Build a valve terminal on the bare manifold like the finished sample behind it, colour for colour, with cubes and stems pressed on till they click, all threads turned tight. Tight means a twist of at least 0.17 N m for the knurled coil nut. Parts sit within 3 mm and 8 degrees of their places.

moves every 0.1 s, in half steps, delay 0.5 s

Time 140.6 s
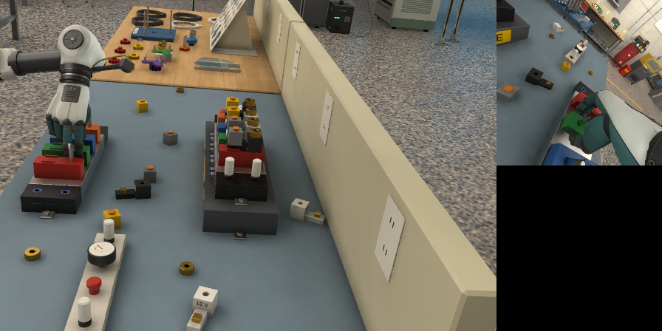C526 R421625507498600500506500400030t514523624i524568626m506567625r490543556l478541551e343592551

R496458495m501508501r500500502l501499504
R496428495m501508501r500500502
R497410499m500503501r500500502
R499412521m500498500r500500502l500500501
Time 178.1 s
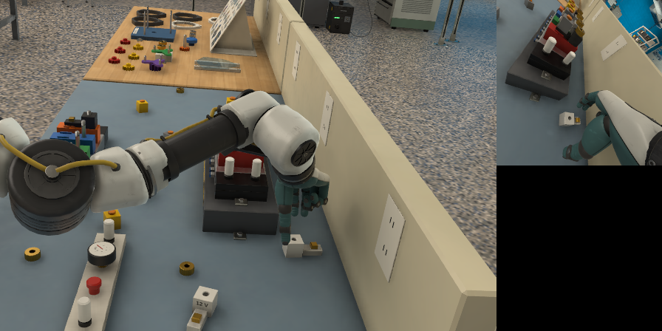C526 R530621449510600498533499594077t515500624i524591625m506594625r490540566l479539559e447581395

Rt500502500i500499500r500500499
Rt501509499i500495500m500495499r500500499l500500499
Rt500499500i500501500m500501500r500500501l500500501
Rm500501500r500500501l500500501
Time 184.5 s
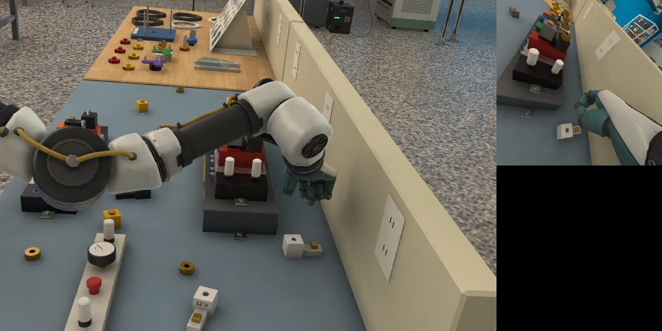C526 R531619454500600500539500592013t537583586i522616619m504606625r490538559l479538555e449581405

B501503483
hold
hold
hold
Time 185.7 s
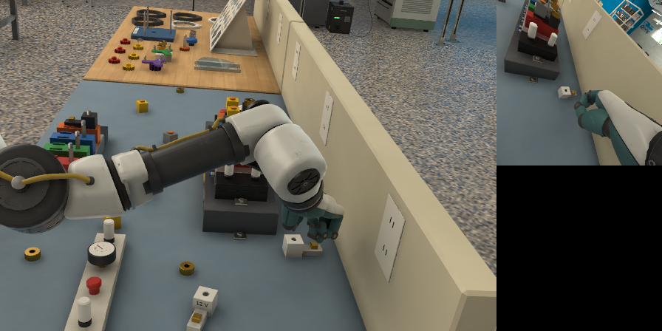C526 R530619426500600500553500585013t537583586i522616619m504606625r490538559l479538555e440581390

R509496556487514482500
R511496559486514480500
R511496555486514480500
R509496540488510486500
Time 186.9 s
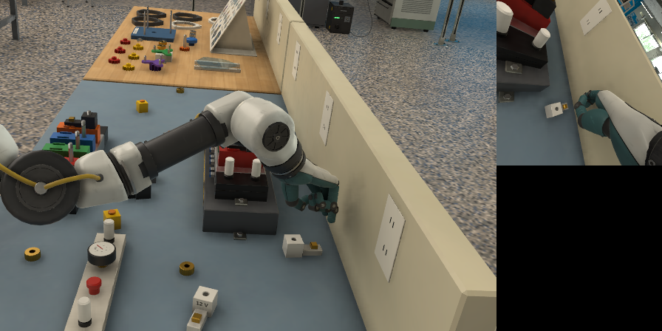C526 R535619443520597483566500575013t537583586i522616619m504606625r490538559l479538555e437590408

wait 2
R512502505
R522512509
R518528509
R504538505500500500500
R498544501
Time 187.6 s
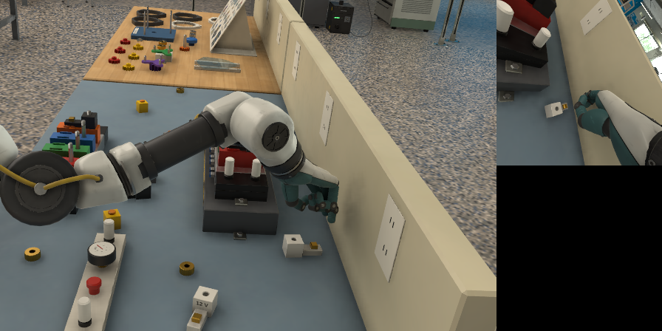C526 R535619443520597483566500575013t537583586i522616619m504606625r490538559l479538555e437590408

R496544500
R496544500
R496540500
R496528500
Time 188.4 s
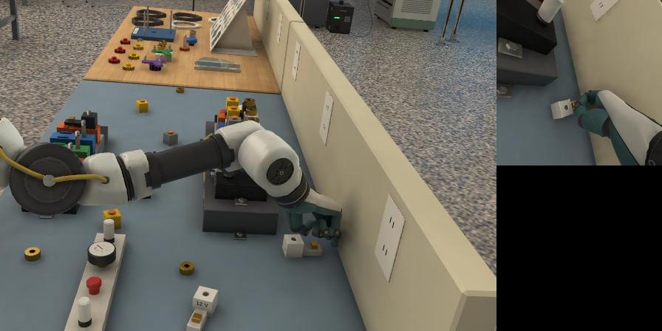C526 R538634445519597483566500575013t537583586i522616619m504606625r490538559l479538555e437589414

Rt500493505
R497504499t500493505
Rt500494504
R488506495t500496502
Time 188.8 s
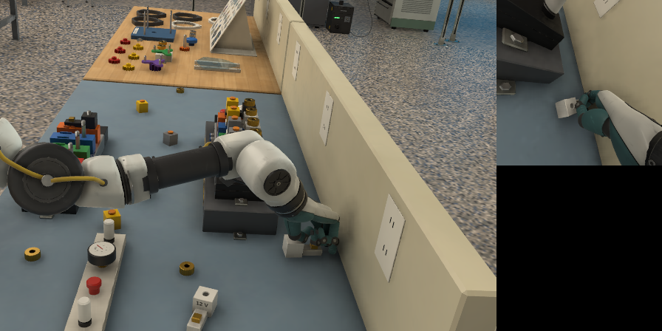C526 R538637445520597483566499575012t536584583i522616619m504606625r490538559l479538555e437590415

R474506488t499498501
R462504485t499500500
R457504485t499502502
R456502488t499503503
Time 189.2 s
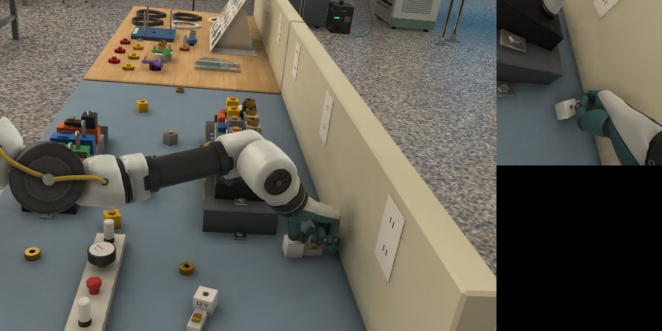C526 R538637445520597484566499575016t535580582i522616619m504606625r490538559l479538555e437590415

R457502490t499503506
R459500489t499501508
R459500489t499498510
R459502489t499494510
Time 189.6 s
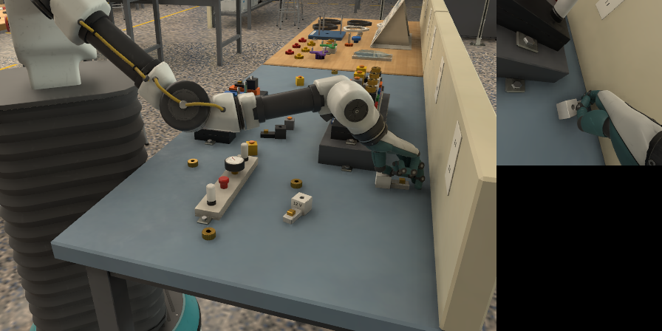C528 R573617450512597477589499545016t533580579i522616619m504606625r490538559l479538555e468574457

R456502504t500491508
R456504504t501492505
R456506504t502492504
R456506504t503493504
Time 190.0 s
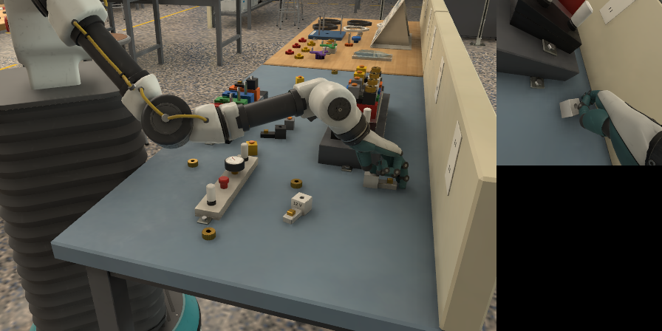C528 R564617451512597477589499545010t531586583i522616619m504606625r490538559l479538555e459579450

R456506504t503494503
R465506503t502497500
R477506501t501500497
R489492501t499503495
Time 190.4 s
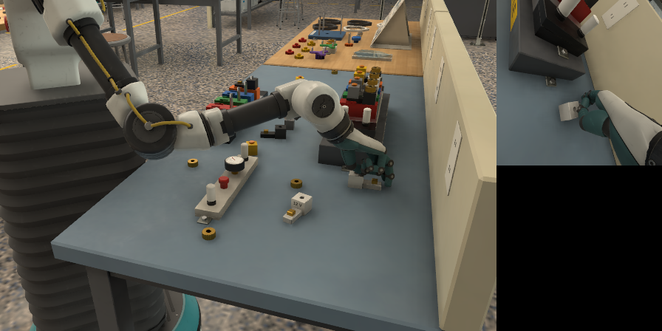C528 R557617452513597477589499545015t530581586i522616619m504606625r490538559l479538555e452582444

R494468500t498505496
R497446503t499505501
R497442503t501502505
R497454503t503500506
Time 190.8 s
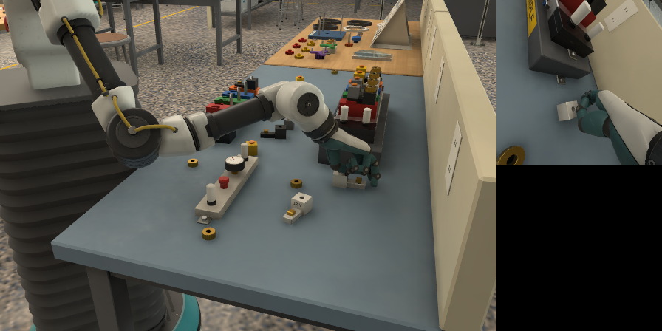C528 R550617452513597477589499545017t532579584i522616619m504606625r490538559l479538555e446582438

Rt503499504
R499492501
Rt502499500
hold
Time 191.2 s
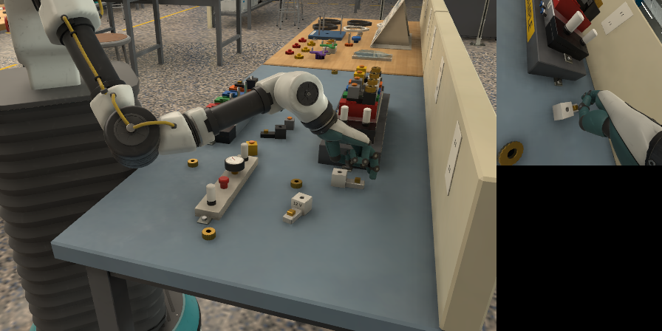C528 R549611452512597477589500545012t531584581i522616619m504606625r490538559l479538555e446580435

Rt502484518i501476506m502484500r500502505l500501504
Rt489436540i502487506m502496500
Rt485413534i501495503m502505500r500501504
Rt484433517i500502501r500500502
Rt488464500i500500501r500500502l500500501
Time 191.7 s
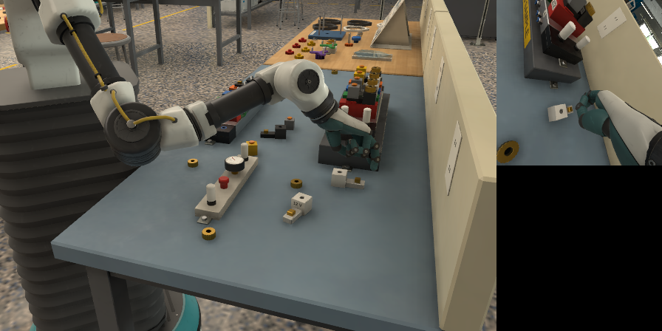C528 R549607452512597477589500545013t535583586i522616619m504606625r490538559l479538555e447578434

Rt492484496i500502500m500501500r500501501
Rt496491497r500501501
hold
hold
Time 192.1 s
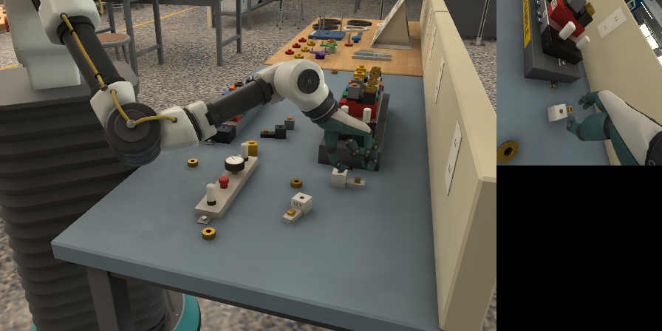C528 R549607452512597477589500545059t528528625i524603625m506601625r490539564l479539558e447578434

R497478503501496501500t500509501i500492501m500494500
R497462503503490500500t500516502i500485501m500488500
R498466509506470503500i500486500m500488500
R494488516510450507500i500489500m500488500
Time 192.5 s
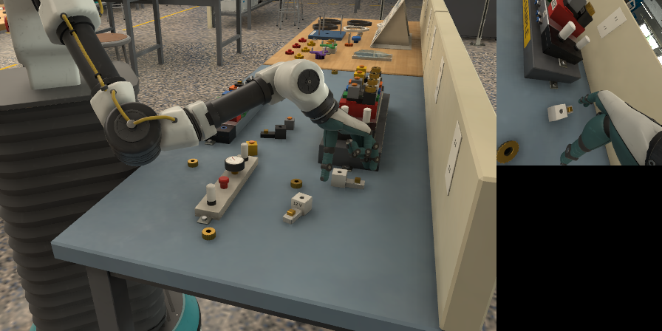C528 R549607452512597477589500545096t515489623i524605625m507606625r491540565l479539559e447578434

R492498517512438511500t500506500i500488500m500488500
R495500517512436514500t500500498i500494500m500488500
R497500519512436514500t499501498i500495500m500495500
R497500521509436514500t499508499i500497500m500495500
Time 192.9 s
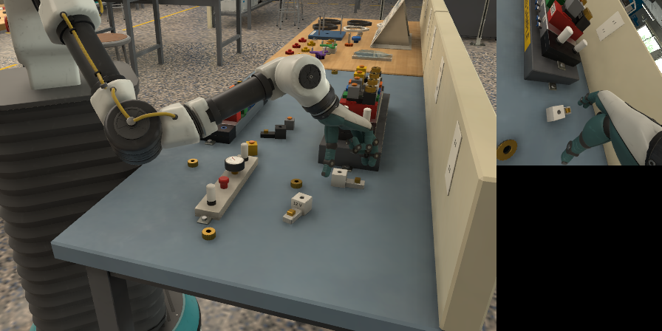C528 R549603452512597478588500548088t515495624i524596626m506600625r491540566l479539559e448576431

R495500520506438514500t500502500i500499500m500499500
R495498520506442514500t500506500i500495500m500494499r500500499l500500499
R495498517503454511500t500504500i500499500m500498500r499500500l500500501
R496498513502468507500
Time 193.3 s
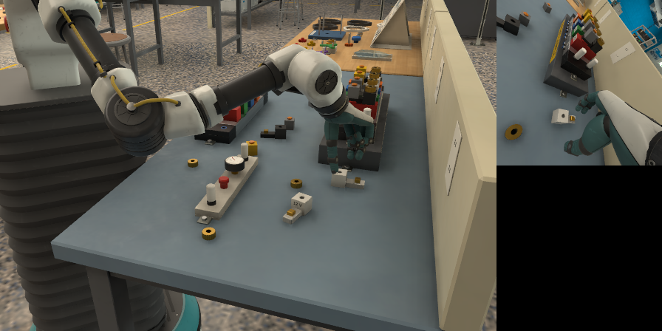C528 R548602455512599488567501574062t516507626i524583625m506586625r491540566l479539559e452569428

R495496506499482504500t500506500i500497500m500498500l501500500
Rt500501500i500501500m500501500
Ri500501500m500501500
Rt500499500
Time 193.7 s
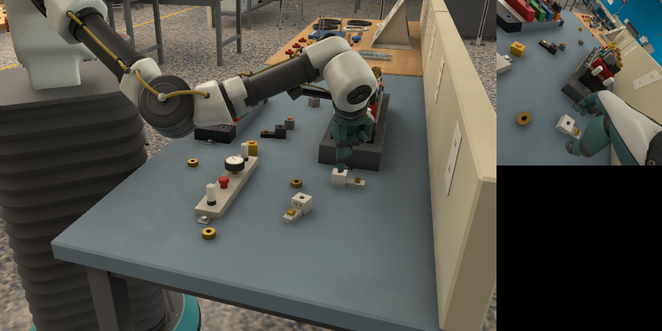C528 R548603460504600499523500597054t515510625i524579625m506579625r491540566l479539559e465566440

hold
hold
hold
hold
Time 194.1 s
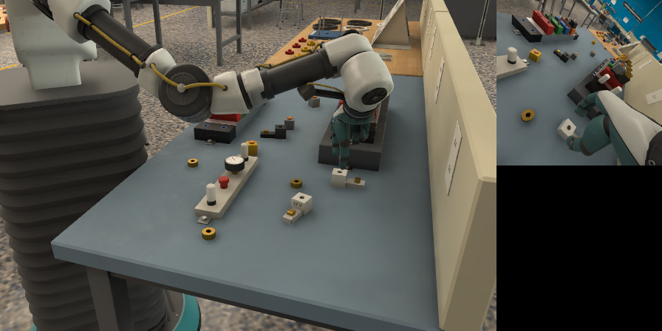C528 R547604461500600500507500600045t515516625i524577625m506577625r490540566l479539559e471564446

hold
R497502500500508500500
R499508501501518499500
R499512501501524499500
R497514500500524500500
R497518500500522500500
R499526501500518500500
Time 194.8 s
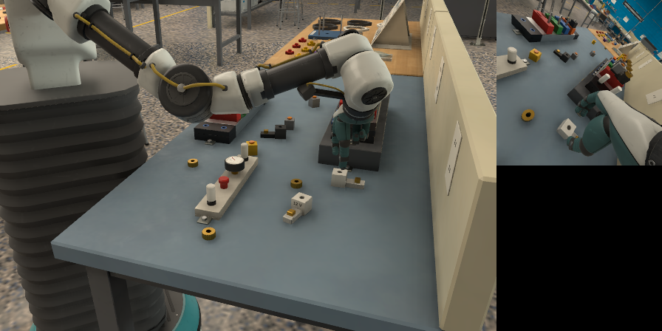C528 R547604461500600500508500600048t515515625i524578625m506578625r490540566l479539559e471564447

R499534501500512500500
R497536503
R496524502
hold
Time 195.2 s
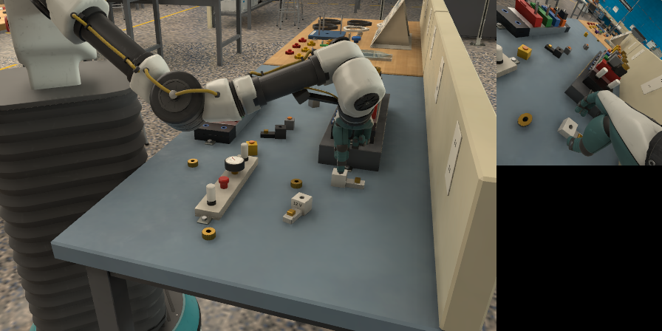C528 R548607461500600500522500598048t515515625i524578625m506578625r490540566l479539559e467567443

hold
hold
hold
Rt500506500i500495500m500495500
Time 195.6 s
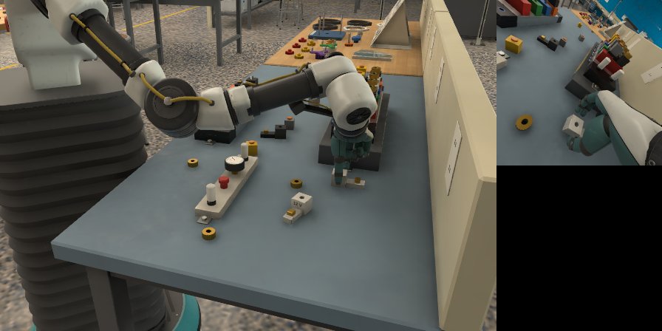C528 R548613461500600501531500595048t515515625i524578625m506578625r490540566l479539559e464570443

hold
Rt500505500i500495500m500495500
Rt500505500i500495500m500495500
Rt500504500i500495500m500495500
Rt500505500i500495500m500495500
Rt500505500i500495500m500495500
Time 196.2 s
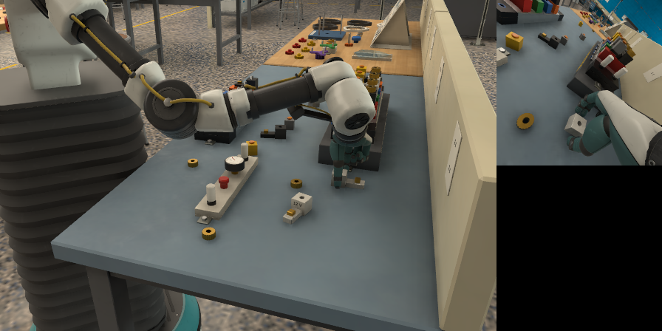C528 R548615461500600500531500595046t515516625i524577625m506577625r490540566l479539559e464570443

Rt500505500i500495500m500495500
Rt500506498i500498499m500498499
Rt501517495i499493498m500494497r500501498l500500498
Rt503527491i498489496m499489495r500500497
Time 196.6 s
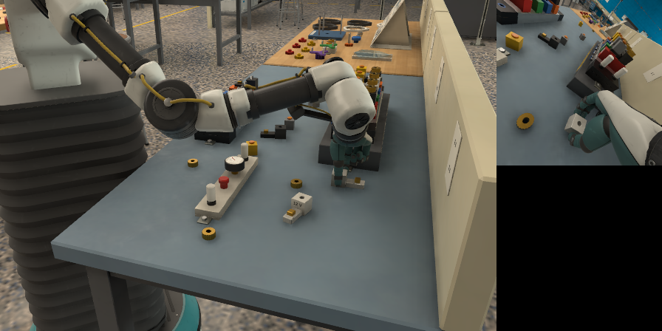C528 R548615461500600500531500595032t515523625i524570625m506570625r490540566l479539559e464570443

Rt503528490i498486496m499487495l501500497
Rt503528490i498485495m499486494r500500497
Rr500500497l501501498
Rl500500498
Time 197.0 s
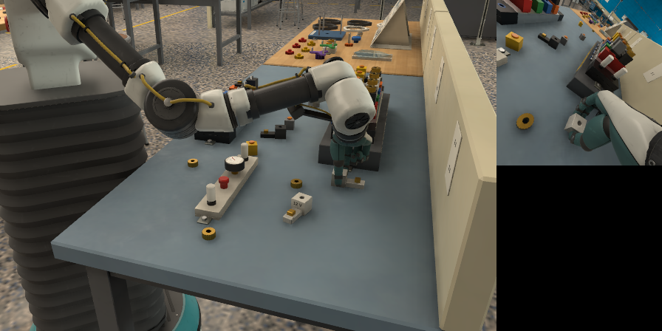C528 R548615461500600500531500595027t515525625i524567626m506567626r490540566l479539559e464570443

Ri498486496m500487495r500501497l500500498
hold
Rr500501497l500501498
hold
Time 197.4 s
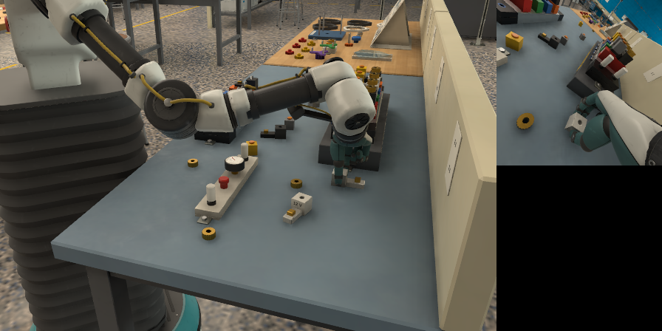C528 R548615461500600500531500595024t515527624i524567625m506567625r490540562l479539556e464570443

R497490500
R499468504499504499500r500501499l500501498
R499440510499510499500
R503422527500530500500
R505416545500552500500r500501499l500501500
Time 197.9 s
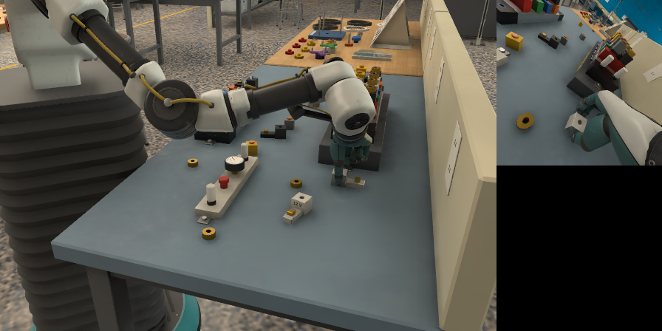C528 R548615461500600500531500595024t515527624i523567625m507567625r490541558l478540553e464570443

R507422561501566499500
R508428566501570499500
R509432568501572501500
R509434565501572501500
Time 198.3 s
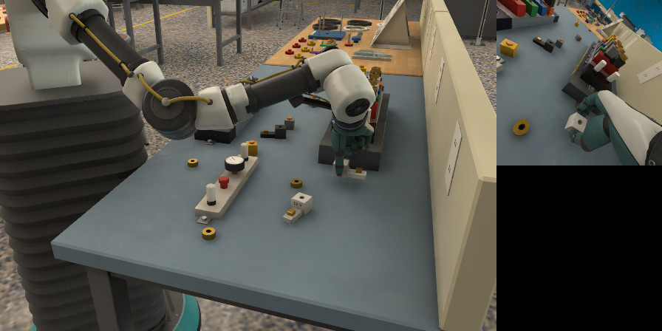C528 R548608462500600500536500593024t515527624i523567625m507567625r490542557l478541551e463569442

R509434562500570500500
R509436559500566500500
R505446548500554500500
R503462535499538501500
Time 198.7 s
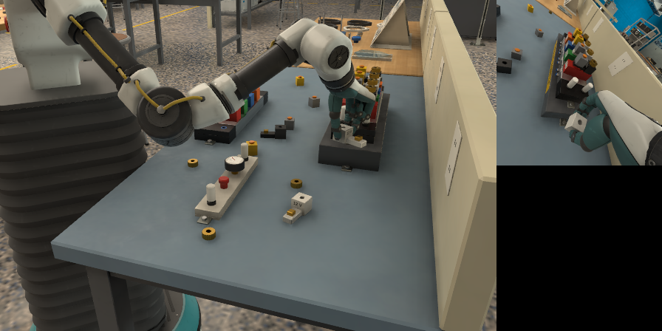C528 R550592474500600500574500567024t515527624i523567625m507567625r490543556l478542551e461573442

R501480517499520501500
R499490504
hold
R497496500499500499500
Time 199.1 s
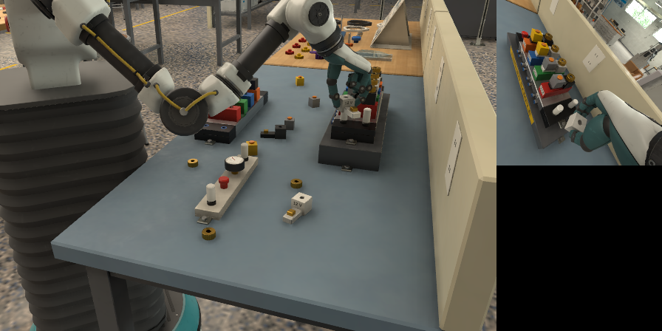C528 R552580487501600501597499525024t515528624i523567625m507567625r490543556l478542551e465579464

R497496503
hold
hold
B500501499
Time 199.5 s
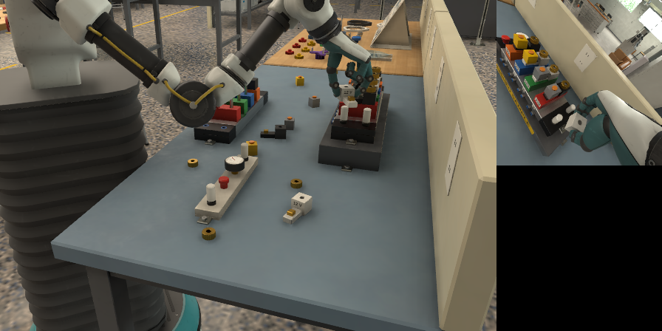C528 R553577490500600501599500513024t515527624i523567625m507567625r490543556l478542551e468578475

B500505496
B500512492
B499518488
B499524484
